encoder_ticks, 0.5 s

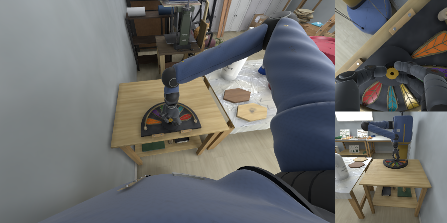R joints 96 26 -113 128 -70 -9 140, 528 -55 51, 0 0 -100, 64 77 0, 17, tips 0 -21 158, 15 16 159, -15 21 160. Torso joints 695. Base. Head -4 54. Camera 131 -9 721, 59 -4 -81, -7 -100 0
3138,2341,757,3508,1249,1947,3640,17,0,-21,158,15,16,159,-15,21,160,695,0,0,2048,2004,2659

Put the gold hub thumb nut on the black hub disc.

3120,2344,774,3502,1232,1941,3923,2,0,-16,155,15,14,159,-15,12,157,699,0,0,2048,2004,2658
